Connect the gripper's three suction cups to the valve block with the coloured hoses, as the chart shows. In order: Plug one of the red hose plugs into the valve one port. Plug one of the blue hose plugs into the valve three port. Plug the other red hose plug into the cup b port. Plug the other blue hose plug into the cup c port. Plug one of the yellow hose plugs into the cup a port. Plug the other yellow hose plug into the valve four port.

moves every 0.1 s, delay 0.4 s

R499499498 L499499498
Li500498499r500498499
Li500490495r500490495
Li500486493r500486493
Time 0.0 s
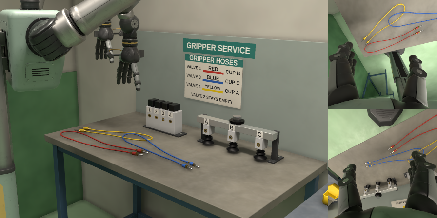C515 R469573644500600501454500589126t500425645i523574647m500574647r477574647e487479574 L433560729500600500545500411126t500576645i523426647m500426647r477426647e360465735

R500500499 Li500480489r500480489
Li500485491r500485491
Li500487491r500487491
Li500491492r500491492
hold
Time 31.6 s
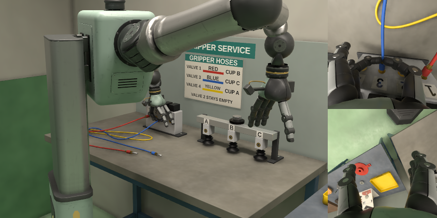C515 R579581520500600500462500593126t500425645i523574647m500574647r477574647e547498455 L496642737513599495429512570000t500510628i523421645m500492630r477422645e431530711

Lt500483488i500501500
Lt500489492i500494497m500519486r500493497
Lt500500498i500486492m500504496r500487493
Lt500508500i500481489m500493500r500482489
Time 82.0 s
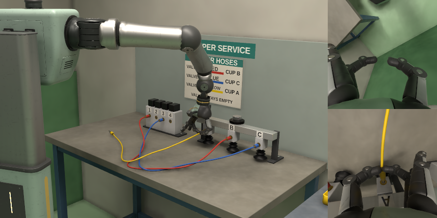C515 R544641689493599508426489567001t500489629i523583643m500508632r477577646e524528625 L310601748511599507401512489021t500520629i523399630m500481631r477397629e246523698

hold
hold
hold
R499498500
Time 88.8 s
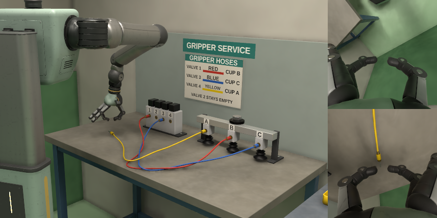C515 R436639734487599503411490455021t500480629i523603629m500519631r477603629e494530690 L310601747511599507401512490021t500520629i523399630m500481631r477397629e246523697

R503531496500499500500e492517503
R502523498t500502500m500498500
R501514498t500505500m500495500
R500508499
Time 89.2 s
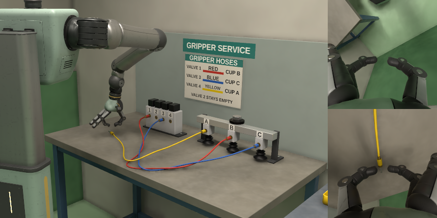C515 R437648734487599503412490454021t500480629i523603629m500519631r477603629e493536690 L309601747511599507401512490021t500520629i523399630m500481631r477397629e246523697

Rm500495500
Rm500495500
R500504497m500495500
Rt500501503m500495501
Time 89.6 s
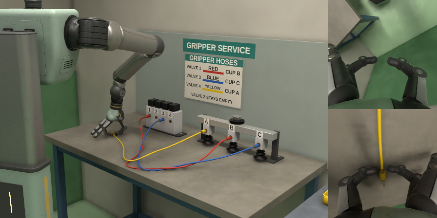C515 R438659733487599503412490453017t500482627i523603629m500517631r477603629e491542690 L309601747511599507401512490021t500520629i523399630m500481631r477397629e246523697

Rt500501503m500496501
Rt500499503m500501501
Rt500502500i500498502m500493496r500499501
Rt500506498i500494505m500486492r500496504
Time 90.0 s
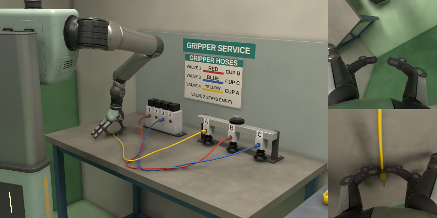C515 R438659733488599503412491453008t500486626i523603629m500511630r477603629e490542691 L309601747511599507401512490021t500520629i523399630m500481631r477397629e246523697

Rt500510496m500481488r500493506
R499498497i500494505r500492506
R499492496i500494505r500493505
R500485498t500508497i500494505m500484490r500494505
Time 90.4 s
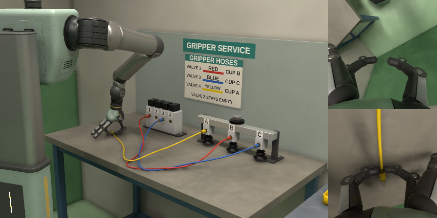C515 R438659734488599503412490453005t500487626i523603629m500509630r477602629e490542691 L309601747511599507401512490021t500520629i523399630m500481631r477397629e246523697

R501478499t500505499i500493505m500489494r500493504
R501470499t500504499i500494504m500491495r500493504
R501464499r500493504
R500465499t500505498i500496502m500489494r500493504e505479499
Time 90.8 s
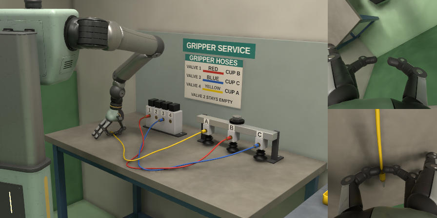C515 R438658733487599503412490453002t500488626i523596635m500507630r477594636e491541690 L309601747511599507401512490021t500520629i523399630m500481631r477397629e246523697

R501471499i500496502r500493504e503480500
R501483499i500496502m500490494
Ri500496502
R500499499i500496502r500498501
